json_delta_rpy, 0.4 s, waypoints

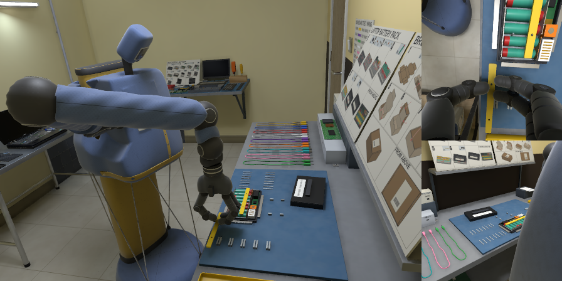R 694 -236 845, -1 0 -100, 92 40 -1, 7, tips 0 -16 159, 15 14 160, -15 13 160. Base. Camera 1242 -868 1454, -61 71 -36, 78 62 -10

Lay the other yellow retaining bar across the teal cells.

{"arm": {"position": {"x": -29.8, "y": 126.1, "z": 16.9}, "rotation": {"roll": -0.5, "pitch": 0.0, "yaw": 0.5}, "grip": 0.00, "thumb": {"thumb_x": 0.0, "thumb_y": 4.6, "thumb_z": -2.9}, "index": {"index_x": 0.0, "index_y": -3.5, "index_z": -1.9}, "middle": {"middle_x": 0.0, "middle_y": -3.6, "middle_z": -1.9}}}
